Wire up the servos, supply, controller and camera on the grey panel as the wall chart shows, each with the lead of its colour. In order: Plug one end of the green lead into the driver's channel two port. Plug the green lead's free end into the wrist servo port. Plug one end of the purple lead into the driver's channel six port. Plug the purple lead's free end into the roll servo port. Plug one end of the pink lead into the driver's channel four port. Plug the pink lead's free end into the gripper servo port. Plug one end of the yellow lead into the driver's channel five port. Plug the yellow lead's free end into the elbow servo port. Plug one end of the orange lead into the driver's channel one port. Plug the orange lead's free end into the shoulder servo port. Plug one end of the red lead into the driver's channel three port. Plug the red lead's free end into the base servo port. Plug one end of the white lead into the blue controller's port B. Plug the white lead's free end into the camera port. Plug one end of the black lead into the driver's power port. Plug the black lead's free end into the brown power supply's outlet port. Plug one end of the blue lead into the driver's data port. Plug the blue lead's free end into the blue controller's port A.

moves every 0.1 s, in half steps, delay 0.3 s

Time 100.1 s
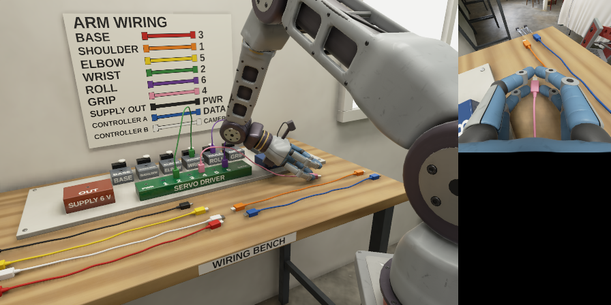C519 R556589458586551495494500400000t518494647i518507647m482515647r482485647e526481409

hold
Rt500526483r500541472
Rt500525483m500459472
R497492501502502501500
R494478499506504506500
R488458498509508512500
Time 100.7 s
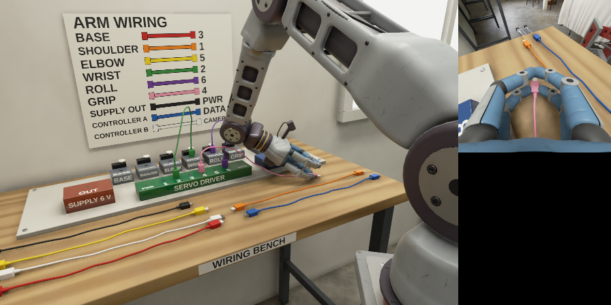C519 R556589458586551495494500400000t518496645i518505645m482513646r482488646e526481409

R483444498511512517500
R479434497514516521500
R476426498516518525500
R473422499517520528500
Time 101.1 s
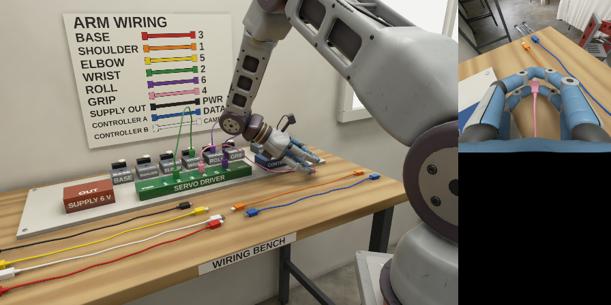C519 R554583457582556494490504401000t518496645i518505645m482513646r482488646e528476406

R473424499519522528500
R473428499519522528500
R473428499519520528500
R472430501519520528500
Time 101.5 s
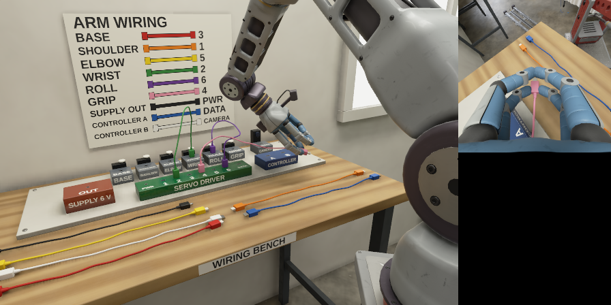C519 R549568457570571491475512404000t518496645i518505645m482513646r482488646e533463397

R472432501519520528500
R472436501519520528500
R474438502519522528500
R472442505519522528500
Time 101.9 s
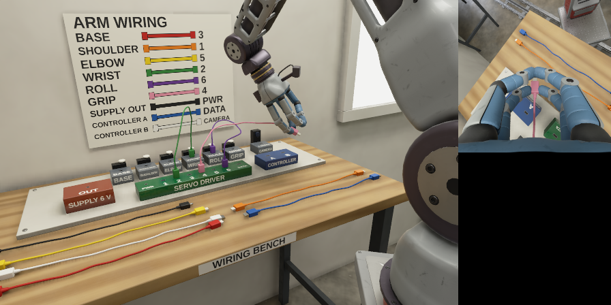C519 R542554457553585493458519411000t518496645i518505645m482513646r482488646e540452387

R472444510519520528500
R470448513519520528500
R470452518519520528500
R471458523519520528500
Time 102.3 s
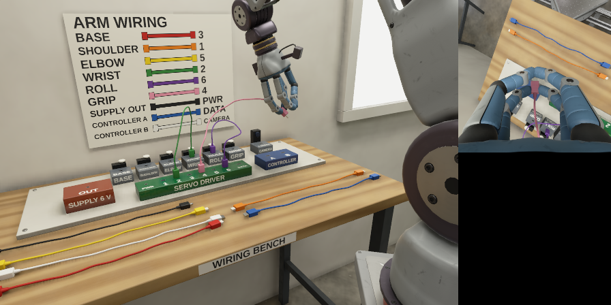C519 R536542458534594499441520422000t518496645i518505645m482513646r482488646e545445378

R471464532519520528500
R470474543519520528500
R470486554519520528500
R469500569519520528500
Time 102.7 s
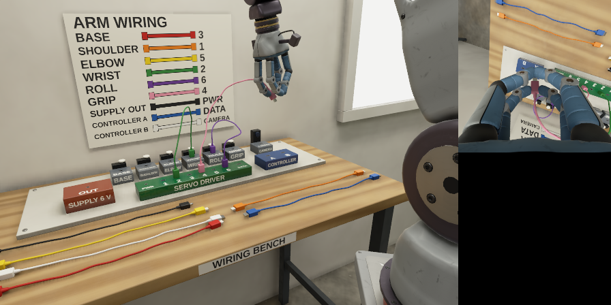C519 R529532463515599509427517434000t518496645i518505645m482513646r482488646e549441372

R466510582519520528500
R466520591518518526500
R468528599514514519500
R473548595511510513500
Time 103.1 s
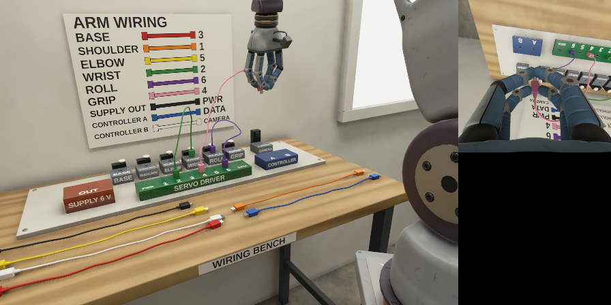C519 R522530475497598521416509447000t518496645i518505645m482513646r482488646e551441374

R479570580507506508500
R486592554
R492606532
R496612511502500501500
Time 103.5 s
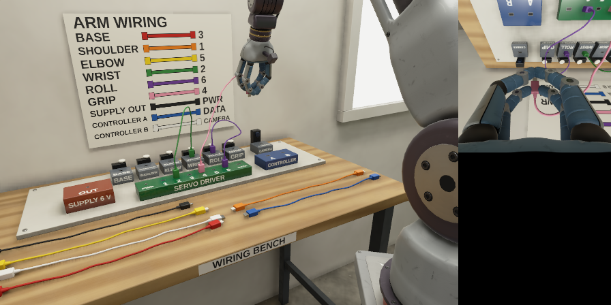C519 R516537495488595530410502456000t518496645i518505645m482513646r482488646e548449386

R496616503
R490608497
R480598491
R466570483
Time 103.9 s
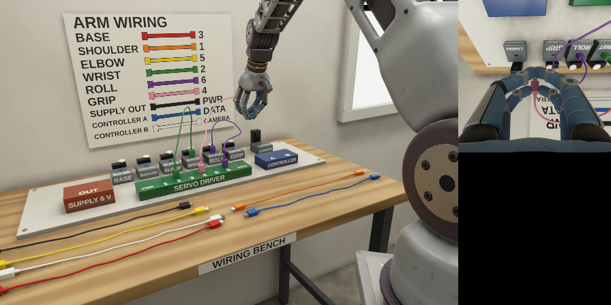C519 R515559501486594531410501457000t518496645i518505645m482513646r482488646e546459397

R452538476
R452508476
R462498482
R478496490
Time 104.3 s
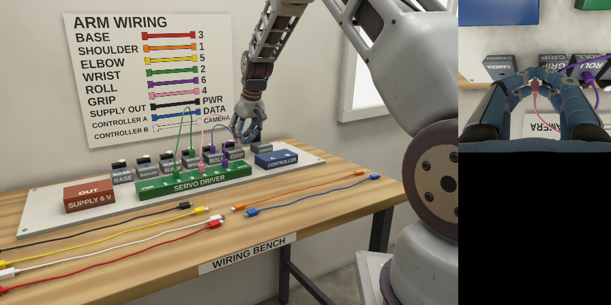C519 R509577499486594531410501456000t518496645i518505645m482513646r482488646e542466403

hold
R498500499
hold
hold
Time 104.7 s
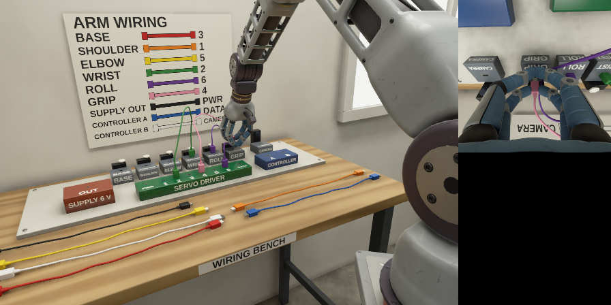C519 R502577495486594531410502456000t518496645i518505645m482513646r482488646e538465401

hold
R500502500
R500504500501500498500
R500508500
R500510500
R500512500
R500512500
